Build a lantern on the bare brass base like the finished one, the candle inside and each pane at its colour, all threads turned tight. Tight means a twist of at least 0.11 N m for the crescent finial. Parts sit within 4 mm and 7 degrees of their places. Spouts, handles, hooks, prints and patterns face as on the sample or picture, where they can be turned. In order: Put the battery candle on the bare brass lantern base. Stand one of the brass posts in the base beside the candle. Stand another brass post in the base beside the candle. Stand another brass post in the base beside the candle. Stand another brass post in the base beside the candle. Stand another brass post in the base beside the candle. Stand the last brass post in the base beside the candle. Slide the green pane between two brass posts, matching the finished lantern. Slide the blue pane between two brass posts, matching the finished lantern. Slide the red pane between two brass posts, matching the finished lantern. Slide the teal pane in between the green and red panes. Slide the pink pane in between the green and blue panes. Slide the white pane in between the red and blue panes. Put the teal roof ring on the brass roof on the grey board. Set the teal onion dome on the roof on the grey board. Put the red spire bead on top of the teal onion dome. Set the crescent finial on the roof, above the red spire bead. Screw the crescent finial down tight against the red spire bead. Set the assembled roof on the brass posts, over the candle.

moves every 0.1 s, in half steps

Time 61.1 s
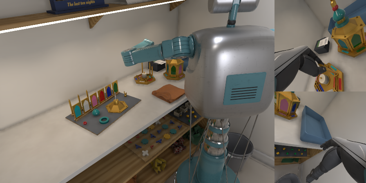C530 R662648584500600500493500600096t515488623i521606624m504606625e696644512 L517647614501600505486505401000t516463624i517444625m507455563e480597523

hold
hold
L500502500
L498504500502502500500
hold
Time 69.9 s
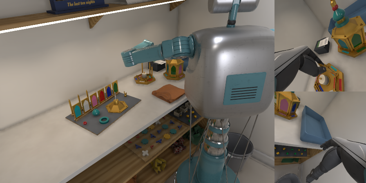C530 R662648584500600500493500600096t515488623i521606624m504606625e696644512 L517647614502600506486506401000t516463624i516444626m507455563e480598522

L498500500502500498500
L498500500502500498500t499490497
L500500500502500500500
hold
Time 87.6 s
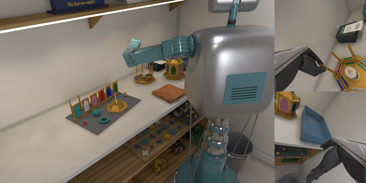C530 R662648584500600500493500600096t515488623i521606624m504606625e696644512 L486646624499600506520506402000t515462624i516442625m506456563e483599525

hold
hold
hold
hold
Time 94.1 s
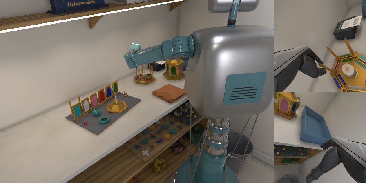C530 R662648584500600500493500600096t515488623i521606624m504606625e696644512 L486653624499600504520504402007t514468624i515437626m506456567e484602526

Lm500500505
Lm500500505
hold
Lm500500502
L500494500t500501500i500499499
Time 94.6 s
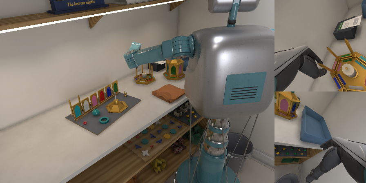C530 R662648584500600500493500600096t515488623i521606624m504606625e696644512 L486653624499600504520504402008t515469624i515437626m506456573e484602526

L500480500
L498460500i500499500m500500501
L498440498t500501500
L493436491500498498500
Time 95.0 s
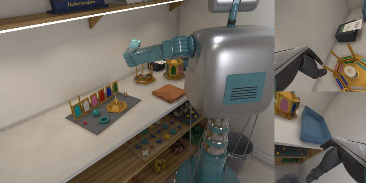C530 R662648584500600500493500600096t515488623i521606624m504606625e696644512 L486645624499600504520504402009t515470624i515436625m506456574e483599526

L483448478500494498500
L463464457500490500500
L446474436500488500500
L434480423500486500500
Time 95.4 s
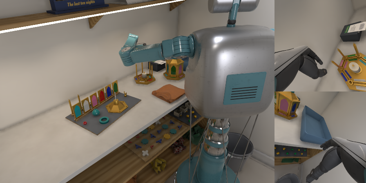C530 R662648584500600500493500600096t515488623i521606624m504606625e696644512 L478636615499600504527504404010t515471624i515436626m506456574e477594518

L428486416498484500500
L428490416498484500500
L428492416500486500500
L428492416500486500500
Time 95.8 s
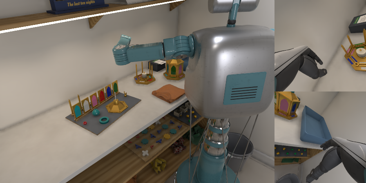C530 R662648584500600500493500600096t515488623i521606624m504606625e696644512 L463634597498600504538504407010t515471624i515436626m506456574e470585500

L429494414500484500500
L431496414500484500500
L430498416500484498500e502446438
L428500416500484498500
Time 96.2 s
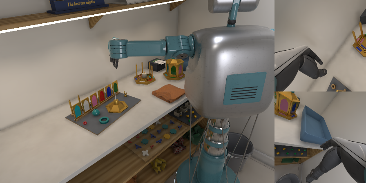C530 R662648584500600500493500600096t515488623i521606624m504606625e696644512 L447633579498600504548505413010t515471624i515436626m506456574e470571484

L426500416500486500500
L426500416498486502500
L428500416498484500500
L430502416500484500500
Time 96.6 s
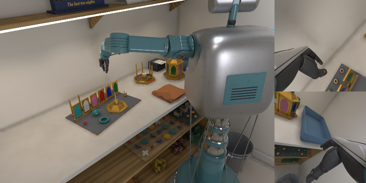C530 R662648584500600500493500600096t515488623i521606624m504606625e696644512 L432633560498600504558504419010t515471624i515436626m506456574e472562475

L428504416500484500500
L428506416500484500500
L428506416500486500500
L428508416500486500500
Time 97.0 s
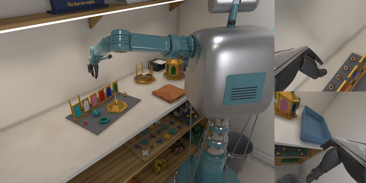C530 R662648584500600500493500600096t515488623i521606624m504606625e696644512 L418634544498600504566505425010t515471624i515436626m506456574e474560469

L428510416500484502500
L430514416500484502500
L430518418500484500500
L439522429498486500500
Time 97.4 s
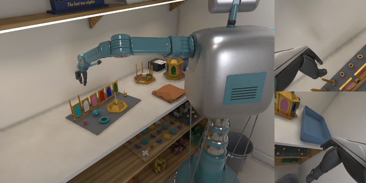C530 R662648584500600500493500600096t515488623i521606624m504606625e696644512 L401637524497600504575505434010t515471624i515436626m506456574e474565465

L454528448498490500500
L474532468500494500500
L488530486500496502500
L497522496
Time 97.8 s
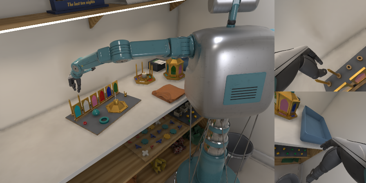C530 R662648584500600500493500600096t515488623i521606624m504606625e696644512 L394643516497600504579505438010t515471624i515436626m506456574e473571467

hold
hold
hold
hold
hold
